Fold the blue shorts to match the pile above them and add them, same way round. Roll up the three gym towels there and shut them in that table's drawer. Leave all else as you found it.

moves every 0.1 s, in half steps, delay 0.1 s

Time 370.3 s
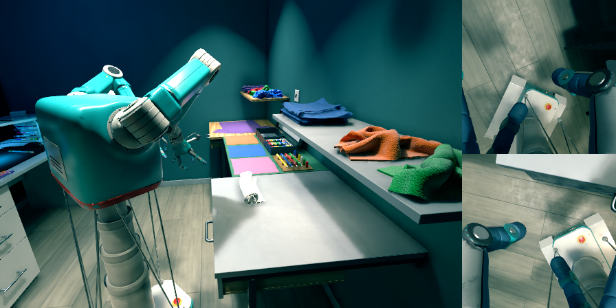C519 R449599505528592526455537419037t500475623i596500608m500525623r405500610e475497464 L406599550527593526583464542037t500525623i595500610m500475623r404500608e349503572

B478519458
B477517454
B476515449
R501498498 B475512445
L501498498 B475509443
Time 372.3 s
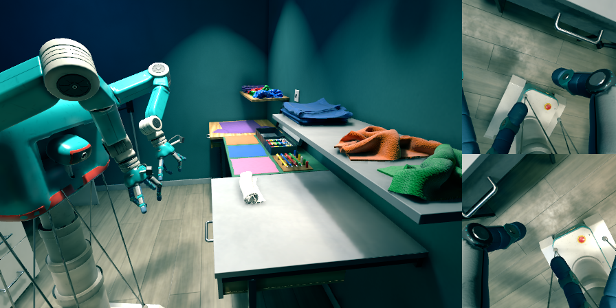C519 R430599424538592495408537484037t500475623i596500608m500525623r405500610e415497378 L437599486537593496586464463037t500525623i595500610m500475623r404500608e418504544

R498496504500498500500 L496496503 B508483493
R499496502 B519482504
B530483523
L505502503 B540485533
B550486540
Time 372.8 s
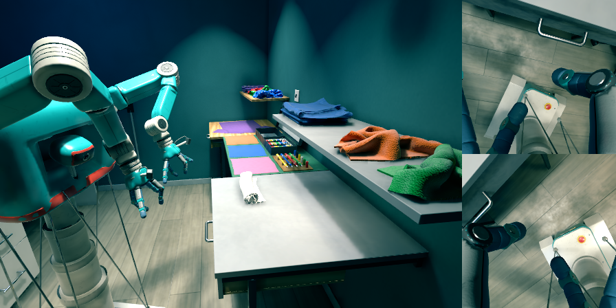C519 R435599418538592493408537488037t500475623i596500608m500525623r405500610e419497373 L446599480537593494583464458037t500525623i595500610m500475623r404500608e431503539

B557488544
B563490546
B567492547
B569494548
B567496547
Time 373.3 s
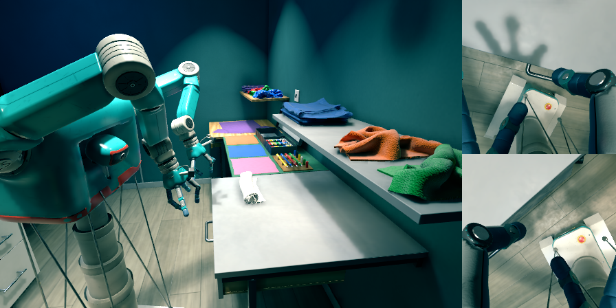C519 R466599418538592495408537484037t500475623i596500608m500525623r405500610e452497373 L473599481537593496585464462037t500525623i595500610m500475623r404500608e455504539

R496498503 B565498544
L496496503 B560500538
B553501532
R498496499 B545502525
B535503518
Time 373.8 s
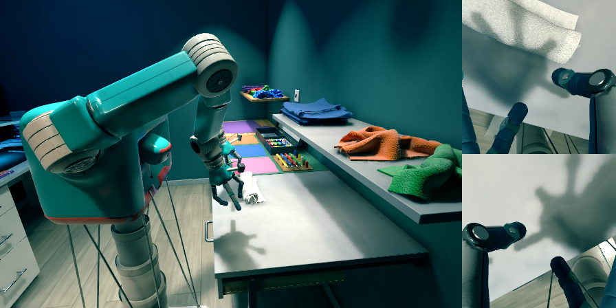C519 R500600425538593499410536475037t500475623i596500608m500525623r405500610e489497377 L501599487537593500589464471037t500525623i595500610m500475623r404500608e476504544

B524504512
R494496499 L496496498 B513504504
hold
hold
hold
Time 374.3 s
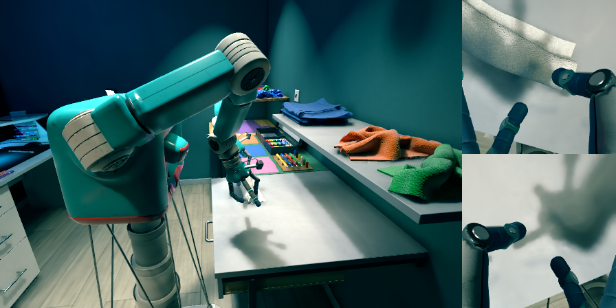C519 R511599428538593500412536471037t500475623i596500608m500525623r405500610e503497380 L510599491537593501590464475037t500525623i595500610m500475623r404500608e483504546

hold
hold
hold
hold
hold
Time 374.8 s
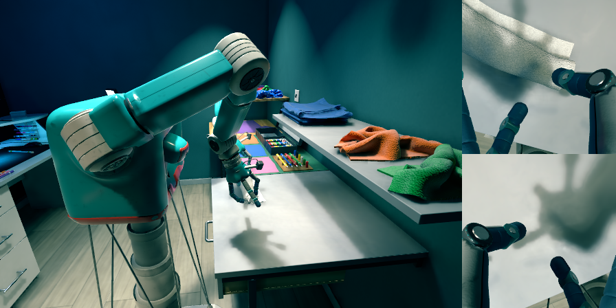C519 R511599427538592500411537471037t500475623i596500608m500525623r405500610e503497380 L510599490538593501590464474037t500525623i595500610m500475623r404500608e483504545

L500498500
B500500500
R501478487501502498500 L501478487499498497500
R506446468503504495500 L506446468496494494500
R510426454504506491500 L508428455497492492500e502456472
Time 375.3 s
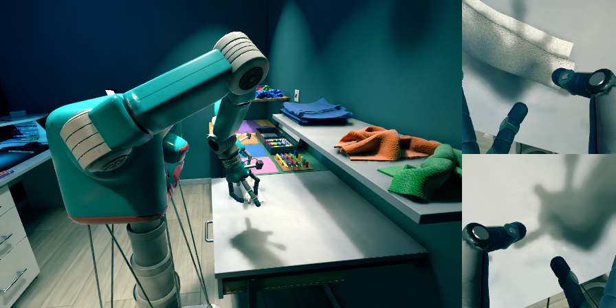C519 R511598427538592500411537472037t500475623i596500608m500525623r405500610e502495379 L510597489538592501590463475037t500525623i595500610m500475623r404500608e483503545

R509422451504508491500 L508422451498492490500e502450463
R510424454504508491500 L509424453496490489500e499452464
R512424455504508491500 L510424454495490491500
R510424454504506491500 L511424452495492491500
R510424454504506491500 L509424451495492491500
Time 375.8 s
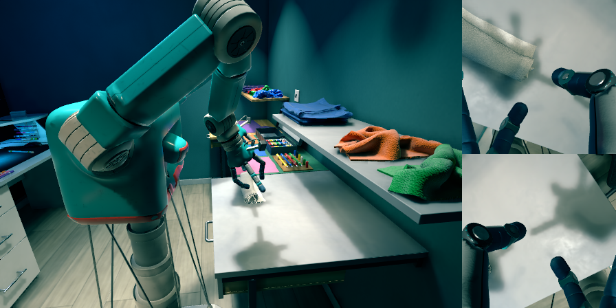C519 R515577414546589501413545480037t500475623i596500608m500525623r405500610e496480362 L513577477546589501588455484037t500525623i595500610m500475623r404500608e483490536

R518422451502506490500 L518422451498492490500e492454461
R530420450501504489500 L531420448500496487500e493456455
R535420448500500487500 L537420444500500485500e494462455
R538420447500500487500 L537420444500502487500e495468458
R538420447500500487500 L539418445500500487500e494470457
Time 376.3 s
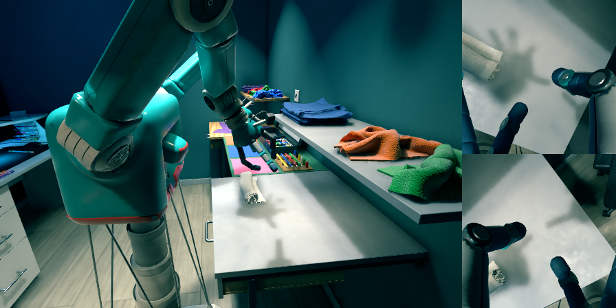C519 R521556400555584502418555484037t500475623i596500608m500525623r405500610e484470341 L520556462555583502583445489037t500525623i595500610m500475623r404500608e481479526

R537420449500500485500 L539420445500500485500
R537420449500500485500e453498440 L539420445500500485500
R540420448500500487500e455500446 L539420445500500485500
R550428450500500487500 L549428448501500487500
R567442452500502487500 L567442452501500487500
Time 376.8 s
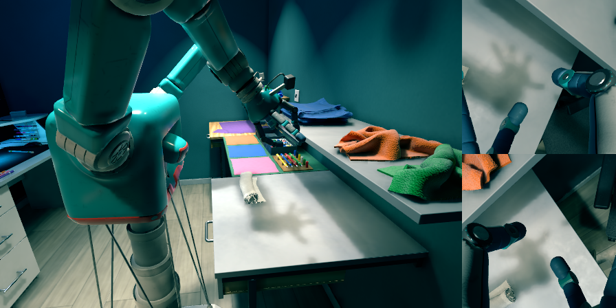C519 R532535386565576502426565484037t500475623i596500608m500525623r405500610e471469322 L530535447565576502575435489037t500525623i595500610m500475623r404500608e480472513

R581452454500502487500 L580452456500500487500
R584456458500500487500 L584456458500500487500
R580454456500500487500 L583454455500502487500e517510444
R578452455501500487500 L579452453500502487500
R557464467500500491500e505506498 L557462467501500489500
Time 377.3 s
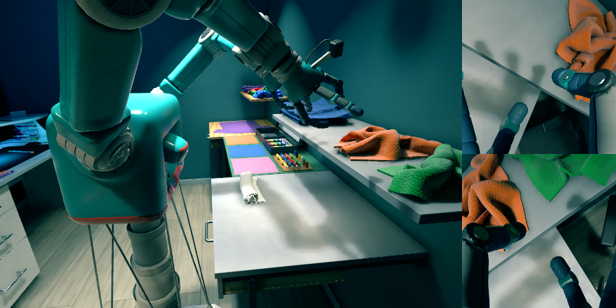C519 R553521373574567502434573484037t500475623i596500608m500525623r405500610e470473315 L552521434573568502568427488037t500525623i595500610m500475623r404500608e484473499

R525484485500500496500e501498503 L526484488
L502494501499500497500
R495494502
hold
L500498500
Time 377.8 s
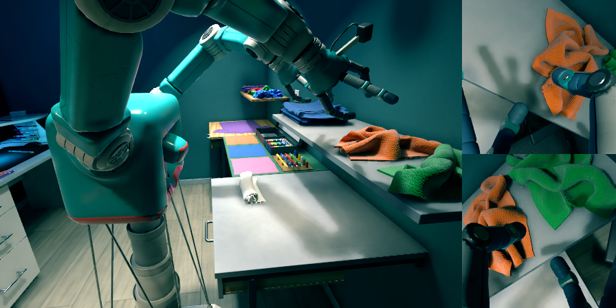C519 R561516368577564502437576484037t500475623i596500608m500525623r405500610e471474315 L559516430576564502564424488037t500525623i595500610m500475623r404500608e486475493

hold
R499498502
hold
hold
R498498499 L499502497t500499500m500501500
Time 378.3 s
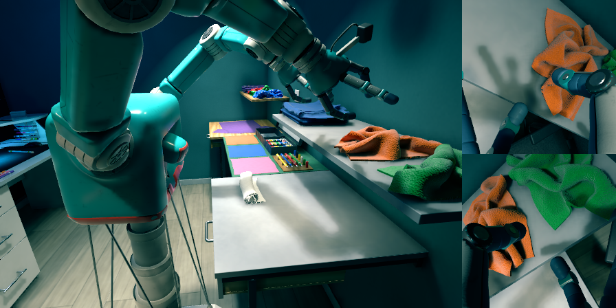C519 R561516368577564502437576484037t500475623i596500608m500525623r405500610e471474315 L559516430577564502564424488037t500525623i595500610m500475623r404500608e486475493

R494504489500500504500 L498526481497498501500t500496499i501500499m500505499r500500501
R490510478499500511500 L497552463492498503500t500487495i499500500m500517493r502500502
R492514470499500513500 L498564453491498505500t500496498i502500498m500505498r500500501
R492516470499500513500 L497564454491498505500t500490496i500500499m500515494r504500503
R489516473501500512500 L496564456491498505500t500505503i503500497m500493504r499500499
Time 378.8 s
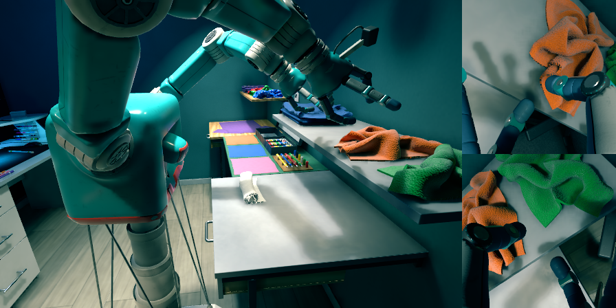C519 R560519364572569502432572484037t500475623i596500608m500525623r405500610e471475313 L559526423575566500566425492018t500516620i592500612m500485619r404500609e489479488

R490514473501500512500 L498562457491500505500m500492504
R494512475499500511500 L505550460t500507503i506500495r497500497
R497512479499500511500 L514536469498502504500r497500497
R498512481499500511500 L517528473500502504500i503500497r497500497
R500512482499500511500 L517528473500504504500i501500499
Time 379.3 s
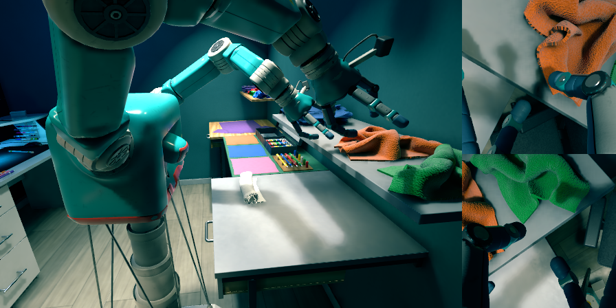C519 R559524357564576502425564484037t500475623i596500608m500525623r405500610e470479309 L561542412572569497569428496029t500521623i595500610m500479623r407500611e494488479

R500512482499500511500 L515528472500504504500
R499510484499500511500 L514526475500504504500i501500499
R498504490 L509514485
hold
hold
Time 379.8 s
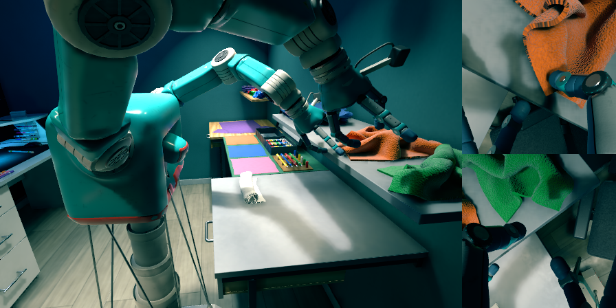C519 R559527353557582502419557483037t500475623i596500608m500525623r405500610e471480308 L565549405569572495572431494030t500522623i596500609m500479623r407500611e497497472

hold
hold
hold
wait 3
L509496500
L521496499
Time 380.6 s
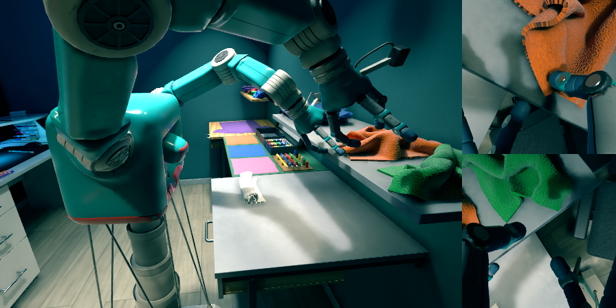C519 R559527353557582502419557484037t500475623i596500608m500525623r405500610e471480308 L566549406569572495572431494030t500522623i596500608m500479623r407500611e497497472

L523498498
L521498499498498499500
L512498499
hold
hold
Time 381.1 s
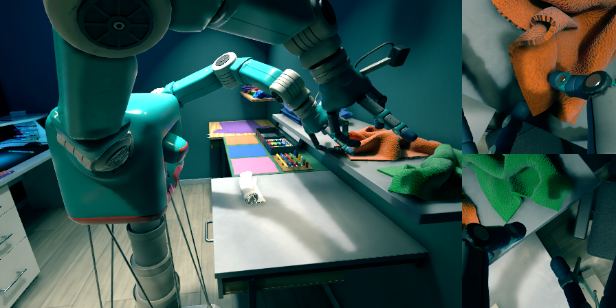C519 R559527353557582502419557484037t500475623i596500608m500525623r405500610e471480308 L571549405569572495572431495029t500522623i596500608m500479623r407500611e497500470

L499498502
Lt500496500m500504500r497500497
Lt500495500
Lt500495500m500505500
L498496499t500495500m500505500
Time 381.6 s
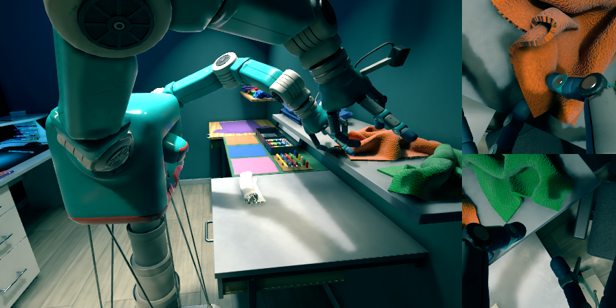C519 R559527353557582502419557484037t500475623i596500608m500525623r405500610e471480308 L571549405569572495572430495023t500518623i596500608m500482623r407500611e498500470

Lt500495500m500505500
Lt500495500m500505500
Lt500495500m500505500
Lt500495500m500505500
Lt500495500m500506500
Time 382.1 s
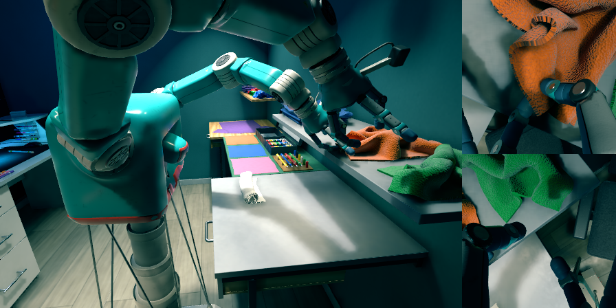C519 R559527353557582502419557484037t500475623i596500608m500525623r405500610e471480308 L571549405569572495572430495008t500510623i596500608m500489623r407500611e498500470

Lt500495500m500506500
Lt500495500m500506500
Lt500494499m500508501
Lt500492498m500509500
Lt500491495i499500501m500515494r497500497
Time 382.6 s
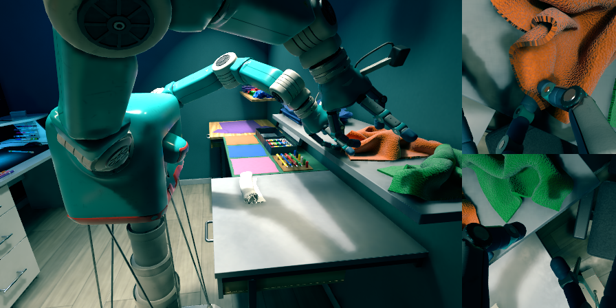C519 R559527353557582502419557484037t500475623i596500608m500525623r405500610e471480308 L571549405569572495572430495001t500507625i596500608m500492627r407500611e498500470

Lt500479486i496500504m500532479r499500499
Lt500469476i495500504m500545461r502500501
Lt500467472i495500504m500547455r504500503
Li495500504r504500503
Li495500504r502500502
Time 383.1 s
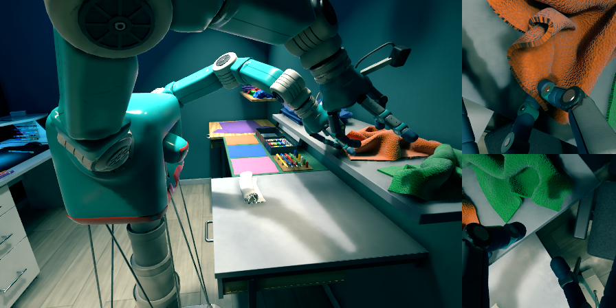C519 R559527353557582502419557484037t500475623i596500608m500525623r405500610e471480308 L571549405569572495572430495000t500506625i591500613m500497626r413500616e498500470

Lt500469474i494500504r501500501
R498498499 Li494500504
Li494500504
Li494500503r501500501
Li496500502
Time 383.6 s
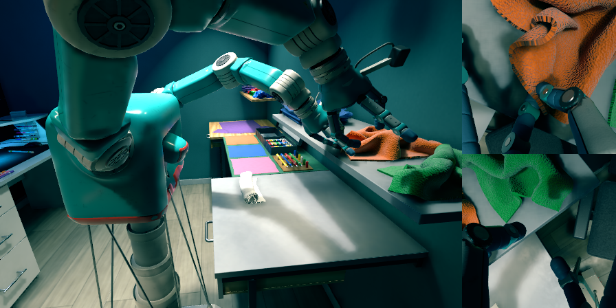C519 R559527353557582502419557484037t500475623i596500608m500525623r405500610e471480308 L571549405569572495572430495000t500505624i583500618m500497626r414500617e498500470

Li497500501
Li497500502
Li496500502
hold
Li499500500
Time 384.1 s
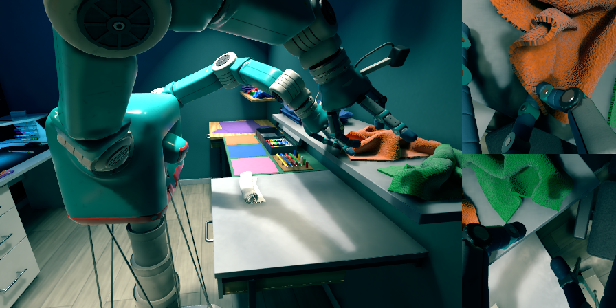C519 R559527353557582502419557484037t500475623i596500608m500525623r405500610e471480308 L571549405569572495572430495000t500505624i577500621m500497626r416500618e498500470

R499498502t500505500m500496500 L498496504i499500500
R503502508500500504500t500505498i499500500m500494498r499500499 L497494516504502502500
R508506517500500509500t500514494i498500502m500480491r501500501 L497492530505502504500
R511508523499500511500t500503499i500500499m500496499r499500499 L496494538504500506500
R511508523499502511500t500509496i497500502m500487494r501500500e525490532 L495494540504500506500
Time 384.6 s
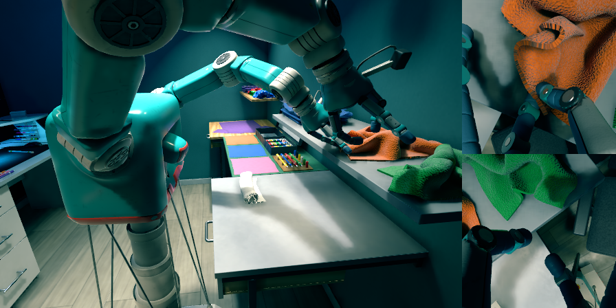C519 R560529355554584502417553484015t500485620i596500609m500514619r406500610e473480310 L571548410568573496573432493000t500505624i576500622m500497626r416500618e498499473

R510508522499502511500t500494503i500500499m500507504r498500498 L494494537504502506500
R509508524499500511500i502500498m500508504r497500497 L493492539504502506500
R507510532500498509500i502500498r498500498 L496496542504500506500
R508510539498498508500r498500498 L497498545503500508500
R506510543498498508500 L496500547505502509500
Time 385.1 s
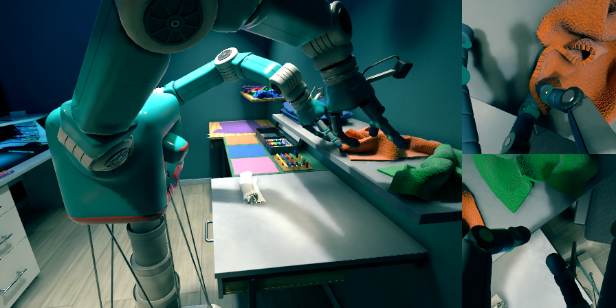C519 R563532363545589501412545483026t500480623i592500613m500519623r407500612e480479318 L570548421564577498577437490000t500505624i576500622m500497626r415500618e499495483

R504510544500498509500r498500498 L495500548505502509500
R504510544500498509500e525500540 L495500548504502506500
R505510542498500508500r496500496 L496500547504502506500
R506510543498500508500 L496500547503500508500
R506510543500498509500 L496498547505500509500
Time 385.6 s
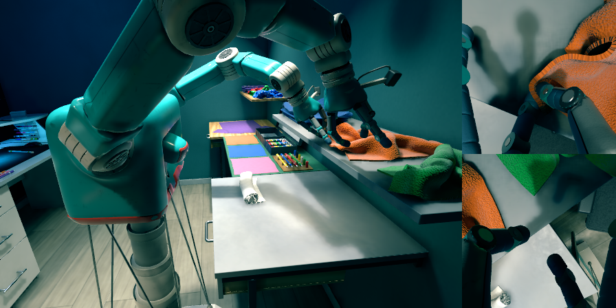C519 R565536375537593501409537482028t500479623i590500614m500520623r408500613e488479329 L569549434558582499581443487000t500505624i576500622m500497626r415500618e499494494

R505510542500498509500 L496498547506502507500
R504510539498498508500 L495500544504502506500
R502504525 L495500529
R498500508
hold
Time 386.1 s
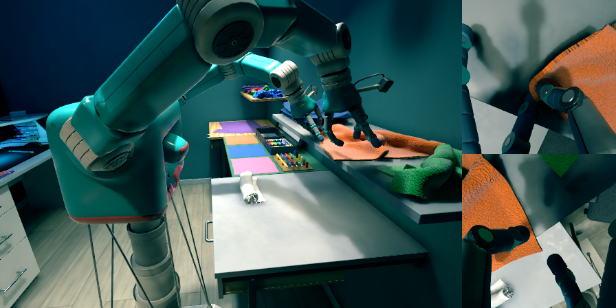C519 R566539384531595500407530480028t500479623i590500614m500520623r408500612e494482338 L569549444553584501584447485000t500505624i576500622m500497626r415500618e499494502

hold
hold
hold
R498496499
hold
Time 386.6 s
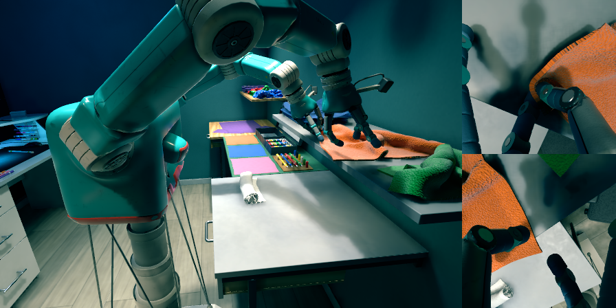C519 R566539384531595501407531480028t500479623i590500614m500520623r408500612e494482338 L569549444554584501584447485000t500505624i576500622m500497626r415500618e499494502

R498496499
R498496499
L498496499
hold
R491504505503504495500t500497500m500503500e492490498
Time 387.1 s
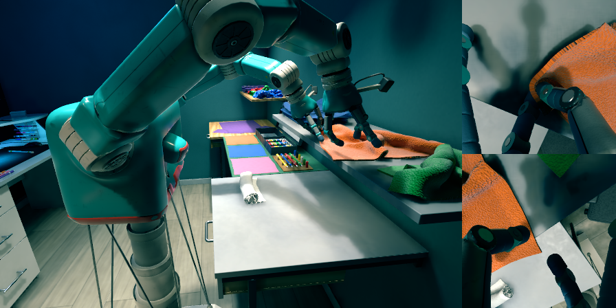C519 R566539384531595501407531480028t500479623i590500614m500520623r408500612e494482338 L569549444554584501584447485000t500505624i576500622m500497626r415500618e499494502

R479518512505508485500
R468526516506512474500m500503500
R466530517506514472500
R467530520508512473500
R468530521508512473500
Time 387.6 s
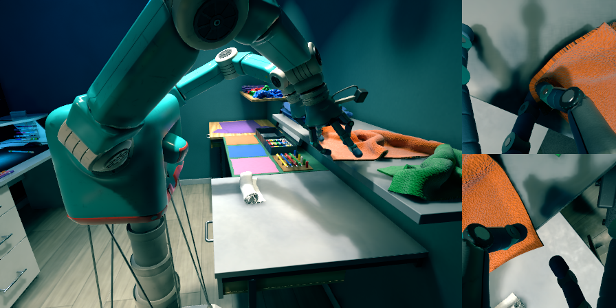C519 R561545388549587501413548491034t500477623i590500614m500524623r408500612e489477336 L568549444554584501584447484000t500505624i576500622m500497626r415500618e499494502

R476528518508512477500e498492510
R493526514509510486500e512508508
R507524512507508490500e517514510
R513522510506508492500e517514515
R515516509505506494500e516512514
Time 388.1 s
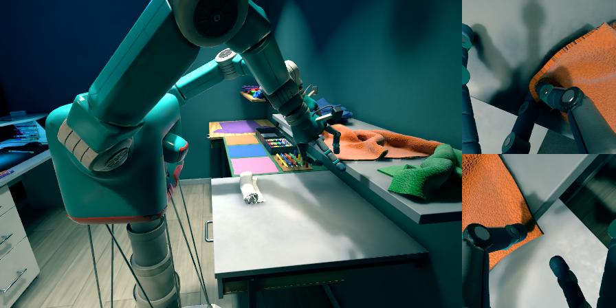C519 R559553392562578502422562502034t500477623i590500614m500524623r408500612e489476338 L569549444554584501584447485000t500505624i576500622m500497626r415500618e499493502

R521506503e513512510
R524502500
R527500499
R520498500
hold
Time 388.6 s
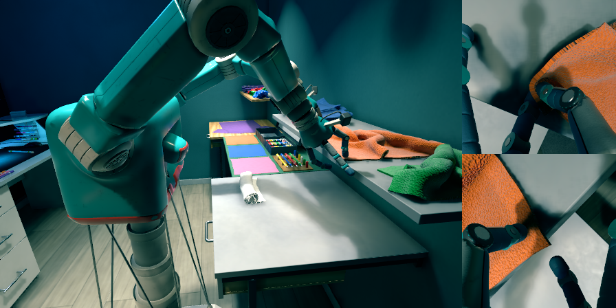C519 R566555393564577502423564505034t500477623i590500614m500524623r408500612e493479341 L569549444554584501584447484000t500505624i576500622m500497626r415500618e499494502

hold
hold
R498498499
R498502499
R497506501499500497500
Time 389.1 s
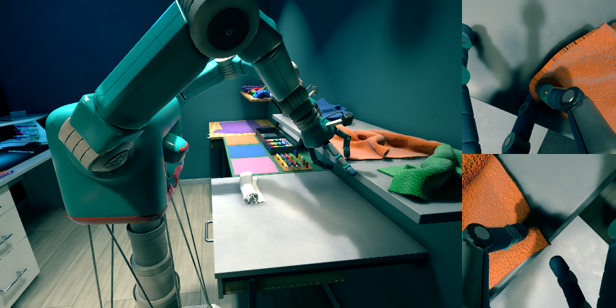C519 R566555393564577502423564505034t500476623i590500614m500524623r408500612e493480341 L569549444554584501584447485000t500505624i576500622m500497626r415500618e499494502

R497508501t500500501
R498496499500500500500t500500501r496500496
R500494500501500503500r495500496
Rr497500498
R498498499
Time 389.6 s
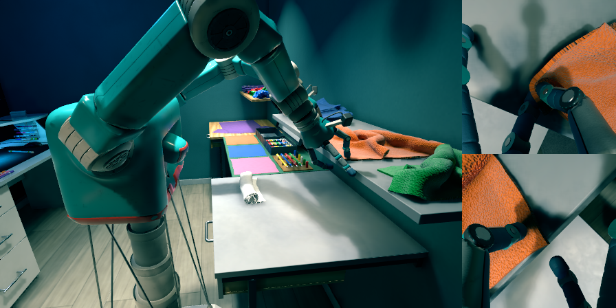C519 R566555393564577502423564505035t500476624i590500614m500524623r406500611e493480341 L569549444554584501584447485000t500505624i576500622m500497626r415500618e499494502

Rr498500498
Rt500501499
R496498500
R489498499
R484498501498502499500
R482498500
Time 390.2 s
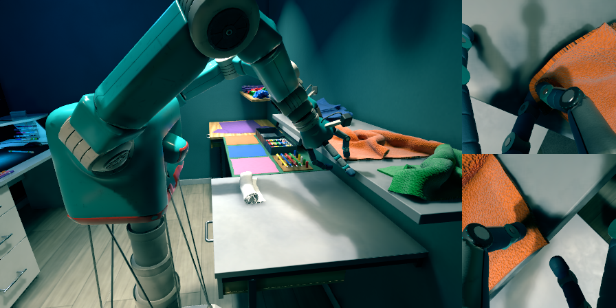C519 R565556393564577502423564505035t500475623i590500614m500524623r404500609e493480341 L569549444554584501584447485000t500505624i576500622m500497626r415500618e499494502

R482498500t500502499
R483500499
R485500500
Rt500502500
hold
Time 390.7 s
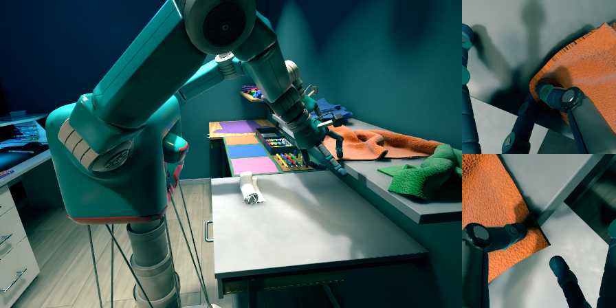C519 R561556393564576501424564505035t500476623i590500614m500524623r404500608e492478340 L568549444554584501584447485000t500505624i576500622m500497626r415500618e499494502

hold
R500496500t500506500i506500495m500495500
R503496499
R504496500t500506500m500495500
R504496500t500506499m500495500
R504496500t500506499m500495500
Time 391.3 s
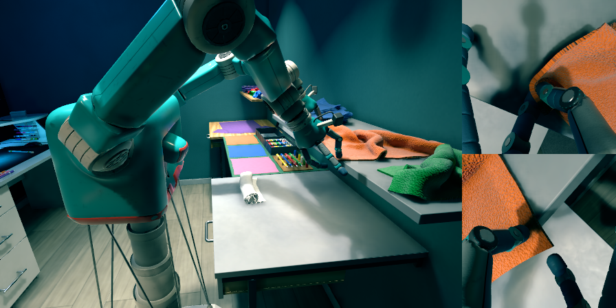C519 R562555393565576501424564505027t500480624i595500610m500520623r404500608e492478340 L568549444554584501584447485000t500505624i576500622m500497626r415500618e499494502

R504496500t500506500m500495500
R504496500500498500500t500506500m500495500
Rt500506500m500494500
R504498500t500507499m500494499
R504498500t500502499m500494500
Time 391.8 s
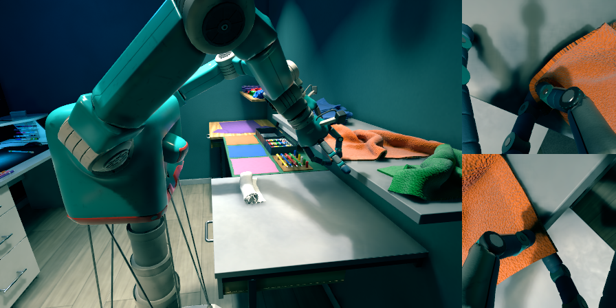C519 R563554393565576502424565504013t500486624i596500609m500513624r404500608e492478340 L568549444554584501584447485000t500505624i576500622m500497626r415500618e499494502

R504498502m500495500
R504498502m500495500
Rm500493501
Rm500493502
Rm500492500
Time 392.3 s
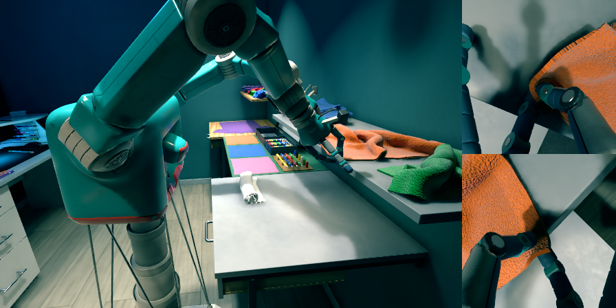C519 R564554393565576502424564504004t500488623i596500609m500506624r404500608e492479340 L569549444554584501584447485000t500505624i576500622m500497626r415500618e499494502

Rt500512494i499500501m500481487r502500502
Rt500523485i497500503m500466470r505500504
Rt500530477i494500505m500459455
Ri493500505r505500504
Rt500527479i494500504m500458456r505500504
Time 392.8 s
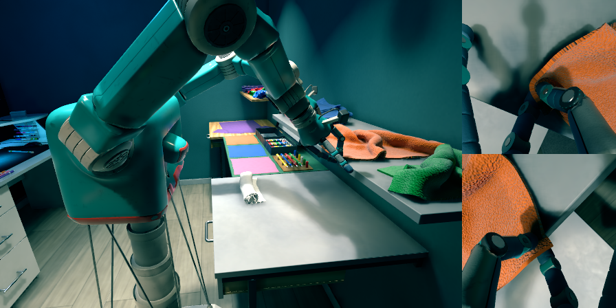C519 R564554393565576502424564504001t500490622i593500611m500504626r408500612e492479340 L569549444554584501584447485000t500505624i576500622m500497626r415500618e499494502

R498498499i495500504r505500504
Ri494500504r506500504
Rr506500504
Rr506500503
Ri496500502r505500503
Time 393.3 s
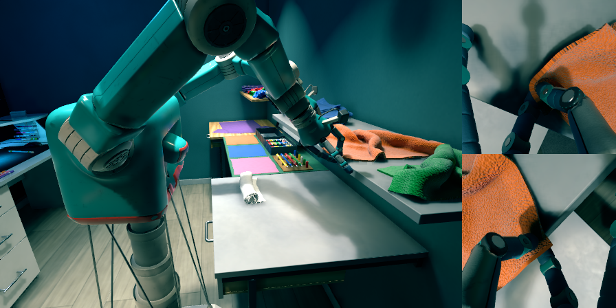C519 R564554393565576502424564504001t500490622i584500618m500504626r415500617e492479340 L568549444554584501584447485000t500505624i576500622m500497626r415500618e499494502

Ri496500502r505500503
Ri496500502r505500503
R498494499499498502500i496500502r504500502 L493494501500498500500
R493474497496492509500 L477482502496494500500
R486454493491488515500i497500501 L458472505493488501500
R482444496490484517500r503500501 L449466505493486501500
